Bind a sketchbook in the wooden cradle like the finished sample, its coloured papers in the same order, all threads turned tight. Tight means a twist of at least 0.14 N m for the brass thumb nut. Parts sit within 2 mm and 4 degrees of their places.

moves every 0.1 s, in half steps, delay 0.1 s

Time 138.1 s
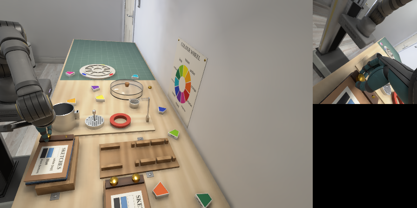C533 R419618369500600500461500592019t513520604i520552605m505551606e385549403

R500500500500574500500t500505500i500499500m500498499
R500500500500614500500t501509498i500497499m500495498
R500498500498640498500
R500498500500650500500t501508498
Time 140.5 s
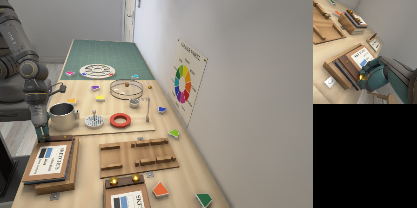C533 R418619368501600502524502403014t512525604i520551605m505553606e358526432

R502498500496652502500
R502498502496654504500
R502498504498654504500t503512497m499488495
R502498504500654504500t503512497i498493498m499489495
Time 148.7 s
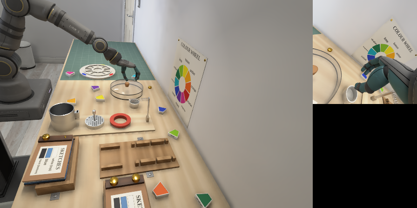C533 R480603468522597503597477513033t513516605i520562605m505563606e375531447

R595546649502478504500
R592552645502480506500
R590556639502482506500
R571564613502486506500
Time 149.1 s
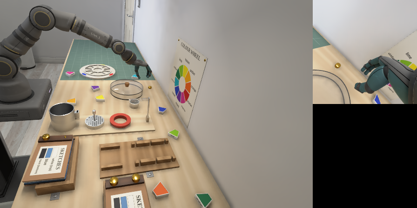C533 R494609491520598506594479525033t513516605i520562605m505563606e391544455

R549570578
R528562542502496502500
R513542517
R506522505
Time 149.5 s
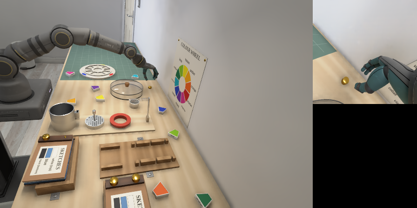C533 R503619506517598507593481532033t513516605i520562605m505563606e401562461

hold
hold
hold
hold
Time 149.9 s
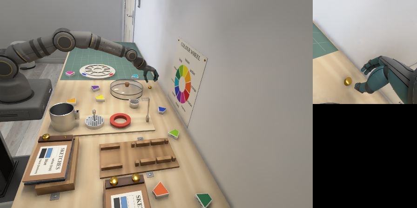C533 R504622507517598508593481532033t513516605i520562605m505563606e402564462

hold
hold
R500498498
R500498496
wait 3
R500502500
R503516508497500508500
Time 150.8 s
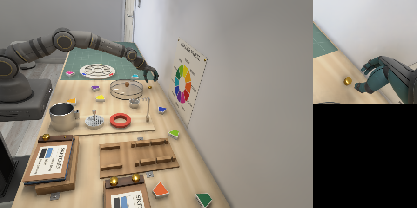C533 R504621506517598508593481531033t513516605i520562605m505563606e402564461

R503534514493500515500
R503546518491500517500
R501550514493500515500
R501548508
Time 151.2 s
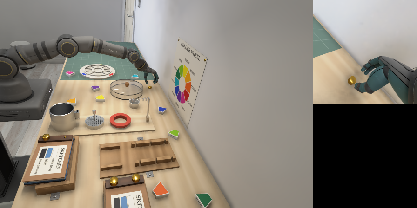C533 R504626508511599505594488532033t513516605i520562605m505563606e404571463

R500544504t500503500i500497500m500497500
R500532502t500505500i500495500m500494500
R500520500t500505500i500495500
R500510500t500505500i500495500m500494500
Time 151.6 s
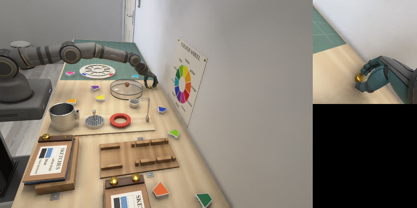C533 R504633509508600504594491532027t513519605i520559605m505559606e406579464

Rt500505500i500495500m500494500
Rt500505500i500495500m500494500
Rt500505500i500495500m500494500
Rt500500499i500499500m500494500
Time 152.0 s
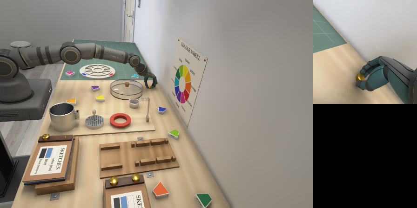C533 R504633509508600504594491532018t513523605i520554606m505552606e406579464

Rt500505499i500498499m500498499
Rt501510497i499496498m500497497
R500500498t501516496i499493498m500496497
R500496498m500495497
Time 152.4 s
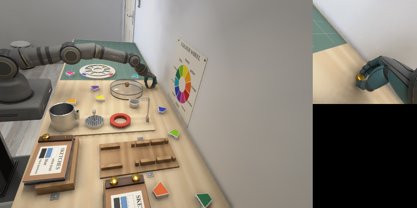C533 R504634509508600504594491532016t513523605i520553605m505550605e406580464

R500492498
R500482500t501509498i499494499m500497499
R500462498i499494498
R500440496
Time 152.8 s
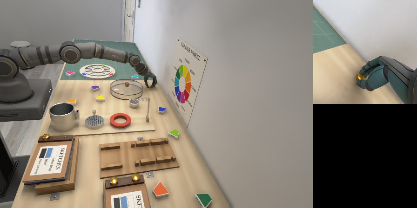C533 R504632509508600504594491532015t512525604i520553606m506551605e406579464

R490426477502502498500
R478422456502506494500
R462420425503510490500
R445420396505514486500
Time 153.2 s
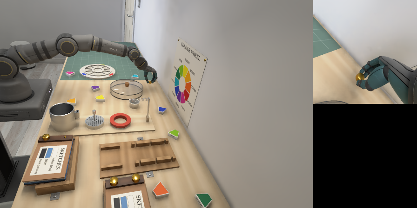C533 R503622506510599504595489531015t512525605i521553605m506551605e404570463

R431422371505516486500
R422428358505518486500t502511497m499495498
R420438352503516490500t502512496i498493498
R419448346502516494500t502514496i498492498m500494498
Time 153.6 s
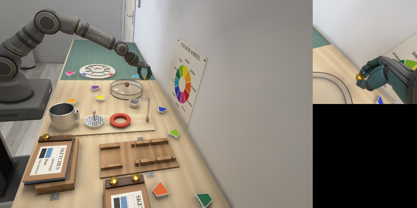C533 R493610487519598506595480522014t513525605i520553605m505550605e392545455

R419460346500514498500m500495498
R419468344496512502500
R419476344495508506500
R419482342495506508500
